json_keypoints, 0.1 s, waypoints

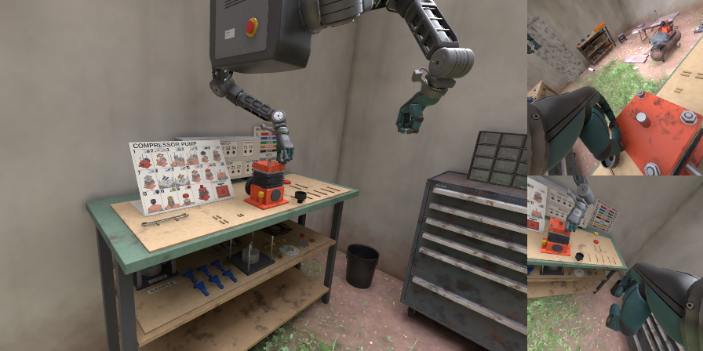R 295 -379 382, 0 1 -100, 65 76 0, 7, tips 17 31 106, 18 62 107, 7 44 74, -10 40 66. L 266 111 197, -1 2 -100, 35 94 2, 6, tips 18 -32 107, 18 -62 108, 7 -44 71, -10 -41 62. Base. Camera -588 -672 425, 67 70 -24, 73 -68 6
{"right": {"points": [295.4, -379.7, 501.9, 286.5, -389.1, 381.8, 303.8, -368.8, 381.9], "thumb": [17.3, 31.3, 105.9], "index": [18.2, 62.2, 107.3], "middle": [6.6, 43.7, 73.9], "ring": [-9.8, 40.4, 65.7]}, "left": {"points": [266.9, 108.0, 317.0, 270.1, 123.1, 197.3, 260.9, 98.4, 196.8], "thumb": [18.1, -31.5, 106.9], "index": [18.3, -61.8, 107.5], "middle": [6.5, -43.8, 71.0], "ring": [-10.5, -40.9, 62.5]}, "base": [0.0, 0.0, 0.000]}

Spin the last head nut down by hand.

{"right": {"points": [294.8, -380.6, 501.8, 285.8, -389.8, 381.7, 303.3, -369.3, 381.9], "thumb": [16.5, 31.6, 106.0], "index": [18.2, 61.7, 107.2], "middle": [6.6, 43.7, 73.3], "ring": [-9.9, 40.9, 64.8]}, "left": {"points": [265.7, 108.4, 317.2, 263.9, 123.5, 197.4, 264.8, 96.4, 197.0], "thumb": [18.1, -30.8, 106.8], "middle": [6.5, -43.8, 74.0], "ring": [-10.5, -39.9, 65.3]}, "base": [-0.6, 0.0, 0.000]}
